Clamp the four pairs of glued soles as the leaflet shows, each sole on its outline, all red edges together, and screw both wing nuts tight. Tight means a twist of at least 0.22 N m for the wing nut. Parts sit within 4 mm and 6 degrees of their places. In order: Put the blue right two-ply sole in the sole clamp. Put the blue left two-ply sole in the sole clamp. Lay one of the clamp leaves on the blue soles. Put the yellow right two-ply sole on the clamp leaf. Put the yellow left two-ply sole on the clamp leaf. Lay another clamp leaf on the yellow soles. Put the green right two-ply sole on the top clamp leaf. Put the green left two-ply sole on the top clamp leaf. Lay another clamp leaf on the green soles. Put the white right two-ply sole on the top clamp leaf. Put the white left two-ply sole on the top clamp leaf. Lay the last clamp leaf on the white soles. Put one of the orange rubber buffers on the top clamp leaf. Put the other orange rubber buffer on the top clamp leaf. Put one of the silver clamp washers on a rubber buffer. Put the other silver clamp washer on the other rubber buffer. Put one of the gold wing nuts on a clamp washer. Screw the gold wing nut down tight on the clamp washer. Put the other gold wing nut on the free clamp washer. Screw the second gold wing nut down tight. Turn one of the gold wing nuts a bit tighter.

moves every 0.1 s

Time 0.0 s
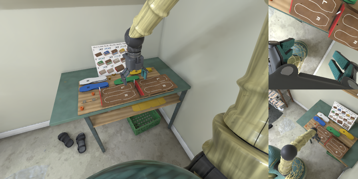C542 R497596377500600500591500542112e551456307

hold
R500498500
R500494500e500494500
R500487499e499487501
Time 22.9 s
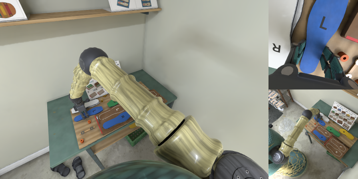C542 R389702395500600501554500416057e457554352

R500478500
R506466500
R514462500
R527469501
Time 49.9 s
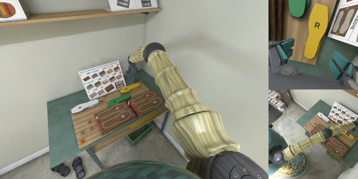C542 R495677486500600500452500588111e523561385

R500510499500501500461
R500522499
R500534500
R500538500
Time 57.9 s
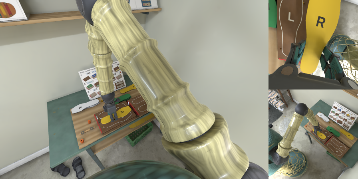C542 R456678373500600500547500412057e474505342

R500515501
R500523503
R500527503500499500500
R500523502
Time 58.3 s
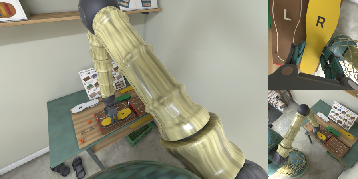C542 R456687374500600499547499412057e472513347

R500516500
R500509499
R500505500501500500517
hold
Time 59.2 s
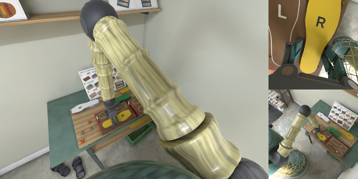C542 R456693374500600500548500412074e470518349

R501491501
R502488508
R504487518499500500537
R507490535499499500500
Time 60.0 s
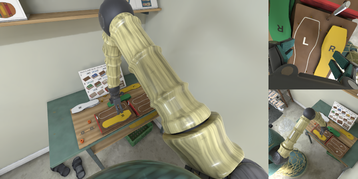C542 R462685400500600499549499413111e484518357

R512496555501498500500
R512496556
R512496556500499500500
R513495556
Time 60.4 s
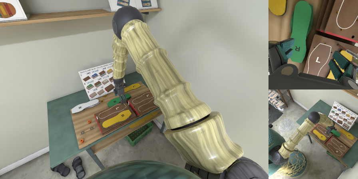C542 R468684425500600499551499414111e493524366

R513495556501499501500e521521519
R511495556501498501500e521524519
R511496555e518527517
R511496555501499500500e515530516
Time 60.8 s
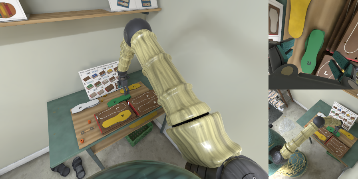C542 R474681449500600498553499415111e501535374

R512496555e516532515
R511496553501499500500
R510496549
R506497537502499500500
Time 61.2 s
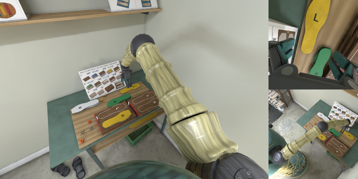C542 R479680473500600498554498416111e507552380

R505498523
R501499509
R499499501
hold
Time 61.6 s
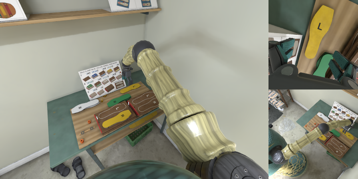C542 R481679479500600500554500416111e508557381

hold
R499511499500500500461
R500523499
R500534497
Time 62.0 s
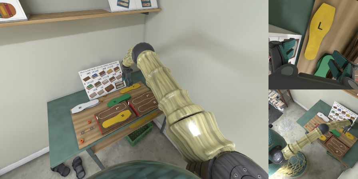C542 R481684479500600500554500416100e508561382

R500538498
R500535498
R500527498501499500500
R500518498
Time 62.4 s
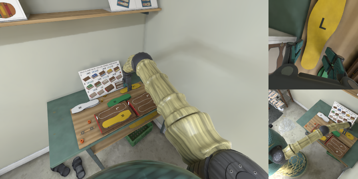C542 R481699478500600500555500416072e507573382

R500511499
R500505500
hold
hold
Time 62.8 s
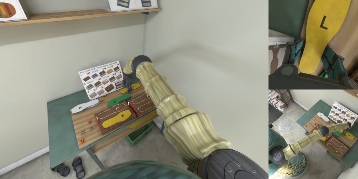C542 R481703477500600500555500417072e507576382

R500499500500500500481
hold
hold
hold
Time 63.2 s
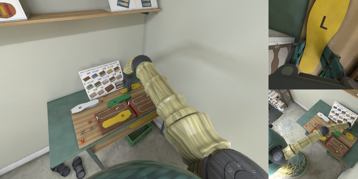C542 R481702478500600500555500417058e507576382

hold
hold
R500489499
R500476499
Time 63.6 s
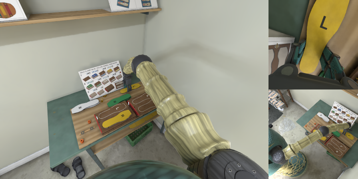C542 R481701477500600500555500417057e508574382

R499458500
R499447499
R498444497
R496449493
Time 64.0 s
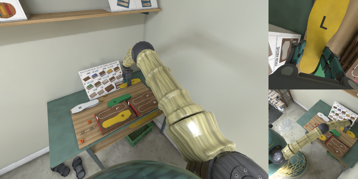C542 R481681477500600501555501417057e508556381

R493458486
R490468477e496458488
R486479467e494460486
R482487458e489462484
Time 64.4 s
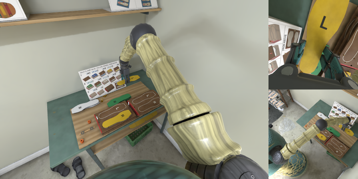C542 R476666468500600501555501417057e506537376

R479494452e484465482
R477497450e482469481
R476499448499501500500
R477499448
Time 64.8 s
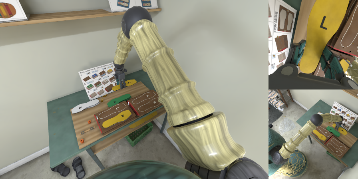C542 R467665447500600501555501416057e498522367

R477499448
R475499449
R476499449
R477500449
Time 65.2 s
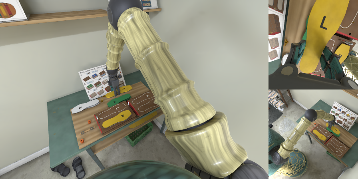C542 R456665424500600501554501416057e488513357

R477500448
R478500450
R480504455e482492481
R483510463e484499487
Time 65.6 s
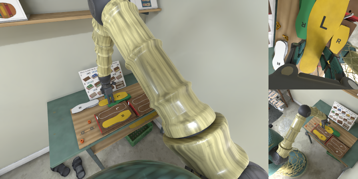C542 R446666403500600501554501416057e479507348

R489519475e486508495
R494524486e488515502
R498523494e492516506
R499518499e495513506
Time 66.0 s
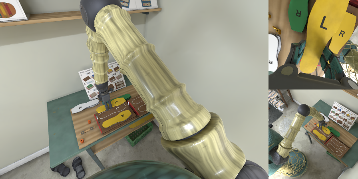C542 R442675396500600500554500416057e473512347

R500510499e498508504
Re499502500
hold
hold
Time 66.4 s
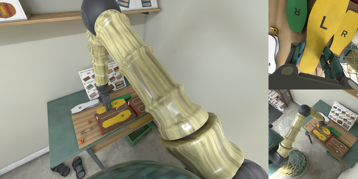C542 R442678396500600500554500416057e473514348

R500507500
R500515501
R500524501
R500527501
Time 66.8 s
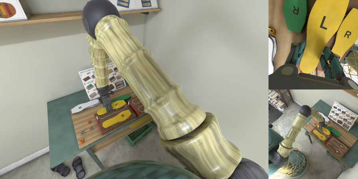C542 R442684396500600500554500416057e471519350

R501523499501500499500
R500515500
R500509500
R501506500500500500517
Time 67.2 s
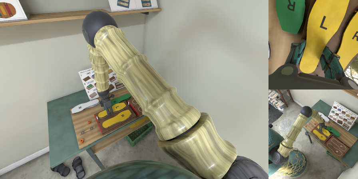C542 R442692396501600500554500416057e469526352

R500503499
hold
hold
R500499500
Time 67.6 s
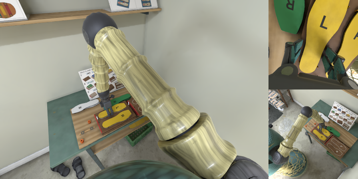C542 R442693396501600500554500416074e469526352

hold
hold
hold
hold
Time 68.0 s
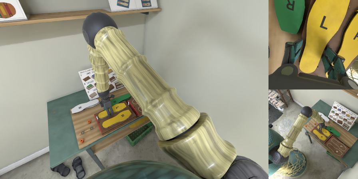C542 R442693396501600500554500416074e469526352

R500490499
R501480500
R506471500502501501500e510474493
R513467500504501501538e512469490
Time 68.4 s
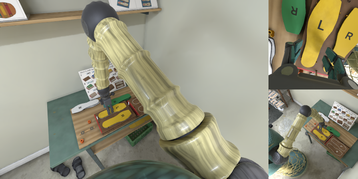C542 R444683396500600503554502416075e471519350

R526474501508501501500e511470489
R537484503512502502500e508475489
R547492503515502503500
R553496503517502503500
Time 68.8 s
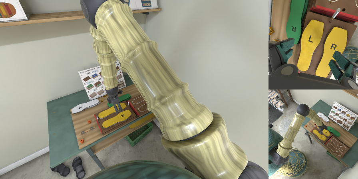C542 R462677397497598522551520417112e475508346

R556497503518502503500
R556498503518502504500
R556498504517502505500e518503515
R556498504517501506500e525507522
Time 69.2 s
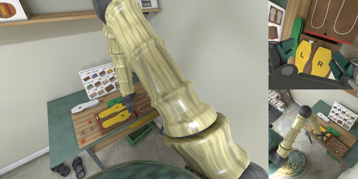C542 R486676398491588547547545424112e482506349

R555498503516500508500e540510531
R555498503515499510500e554514538
R554498503513498511500e564517539
R553499503512497512500e572520538
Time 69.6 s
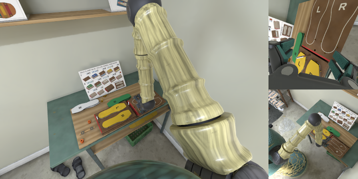C542 R510674399478574564540566437112e505511364

R554498503512496513500e579524534
R555498503512496513500
R553498503512496513500
R550498502511496513500e573528516
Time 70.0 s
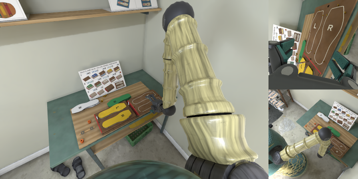C542 R533673399461556574529583452112e539521375

R538499501508496510500
R524499501506497506500
R511500501
R503500500501500501500
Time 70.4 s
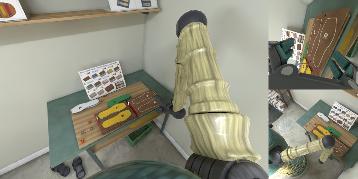C542 R542673400455547576524588459112e555528377

hold
R500500500
R500500500
R499500500
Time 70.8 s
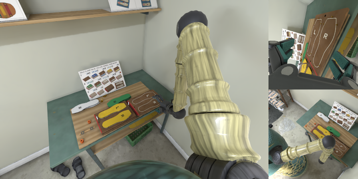C542 R542673400455547576523588459112e556528377

R498499500
R497499501
hold
hold
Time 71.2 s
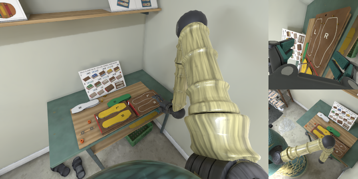C542 R542673400455547576523588459112e556528377

R500500499
hold
R500503499502500501460
R501510497506500503460
R503519495510500506460
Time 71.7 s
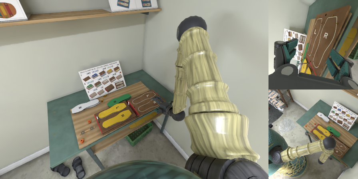C542 R542676399454541579521591465086e558533379

R505527493514500509460e528564514
R506530491517500510460
R505531490518500511463e544576504
R504527491516500510500e552568495
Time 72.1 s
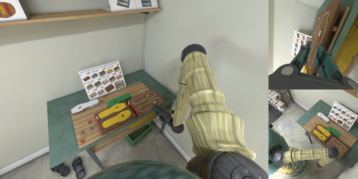C542 R544689396450514585507599488021e573562382

R504522495513500508500
R500515501509500506500
R494507507505500503500e539518487
R491501510e542503486
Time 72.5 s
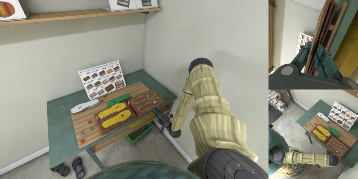C542 R544695397450500587500600500021e588579378

R495498509e516499494
R494500508e500498500
hold
R498498501500499499479
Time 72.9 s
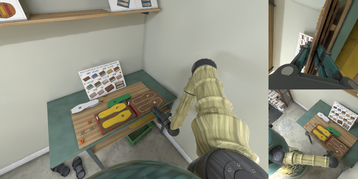C542 R542695400450500586500600500021e592580377

R500498498
R500499499
hold
hold
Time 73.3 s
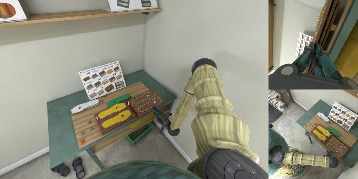C542 R541695400449500586501600500008e591579377

hold
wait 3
R500499499
hold
R500499499
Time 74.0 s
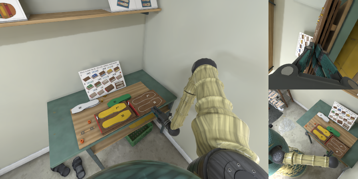C542 R541695400449500586501600500008e591579377

hold
hold
R504499493
R507499488
R508499486
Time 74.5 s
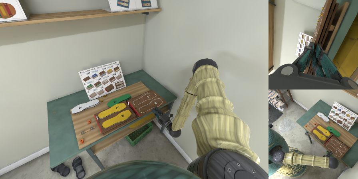C542 R543695397449501586501600500008e592579377

R507499487e514504494
R504499492e516504493
R502499497500500500512e509501496
Re502500499
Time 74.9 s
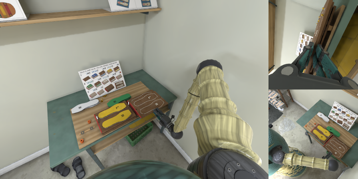C542 R545694394449501586501600500018e597580375

hold
R500500499
R500499500
R497500505
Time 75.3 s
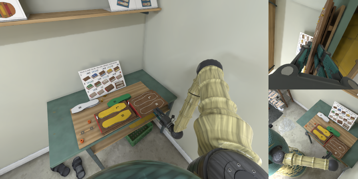C542 R545694394449501586501600500020e597579375

R493500510
R491500513
R491500512
R494499506
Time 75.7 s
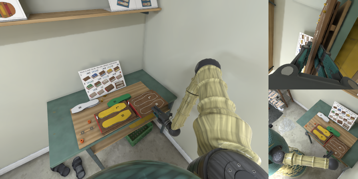C542 R542694400449500586501600500020e595579376

R498499501
hold
R500500500500500500480
hold
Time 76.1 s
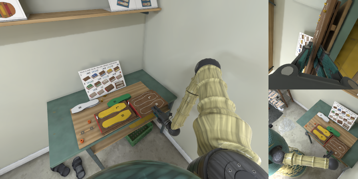C542 R542694400449501586501600500008e595579376

hold
hold
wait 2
R499490499
R499480499
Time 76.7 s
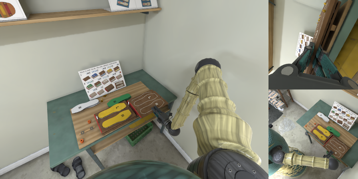C542 R542693399449501586501600499008e595577375

R499468500
R499459499
R497456499e508464493
R494460498e505467494
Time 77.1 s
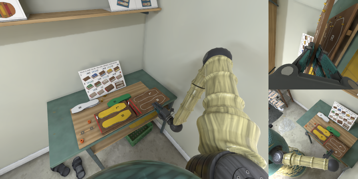C542 R541678399449502586501600498008e599562373

R483470493e497481498
R472480488e490493503
R461489484502500501500e484506508
R454494482502499502500e476515512
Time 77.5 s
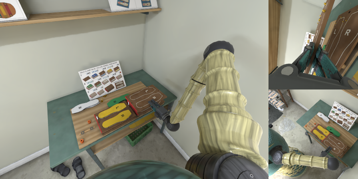C542 R530668395450501587501600499008e595557374

R452497480
R452498480
R452497479
R451497479501498501500
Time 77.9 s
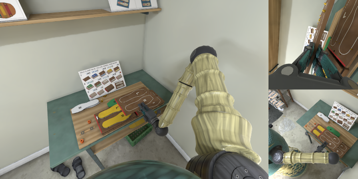C542 R509668387450500586500600500008e583564380

R451497479
R451497480
R452497480e484529505
R452497479502498501500
